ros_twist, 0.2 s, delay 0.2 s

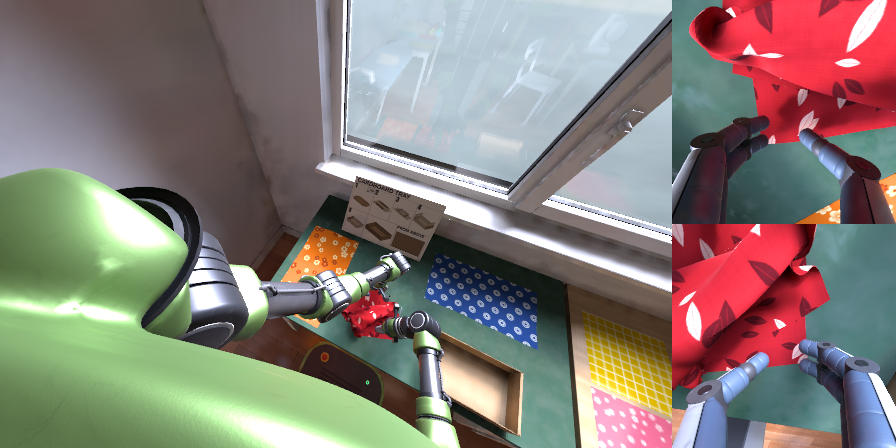R 322 -91 28, 4 -1 -100, 33 -94 2, 32, tips 0 -25 145, 12 24 146, -12 24 146. L 446 24 27, 0 -4 -100, -72 69 -2, 33, tips 0 26 146, 12 -24 147, -12 -24 147. Base. Camera 97 31 1010, 50 25 -83, 45 -89 0

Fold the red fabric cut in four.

right_twist: {linear: {x: -0.003, y: 0.000, z: -0.016}, angular: {x: 0.00, y: 0.00, z: 0.00}}
right_gripper: {position: 0.033}
right_thumb: {thumb_x: 0.000, thumb_y: 0.000, thumb_z: 0.000}
right_index: {index_x: 0.000, index_y: 0.000, index_z: 0.000}
right_middle: {middle_x: 0.000, middle_y: 0.000, middle_z: 0.000}
left_twist: {linear: {x: -0.004, y: -0.001, z: -0.016}, angular: {x: 0.00, y: 0.00, z: 0.00}}
left_gripper: {position: 0.033}
left_thumb: {thumb_x: 0.000, thumb_y: 0.000, thumb_z: 0.000}
left_index: {index_x: 0.000, index_y: 0.000, index_z: 0.000}
left_middle: {middle_x: 0.000, middle_y: 0.000, middle_z: 0.000}
cmd_vel: {linear: {x: 0.000, y: 0.000}, angular: {z: 0.00}}
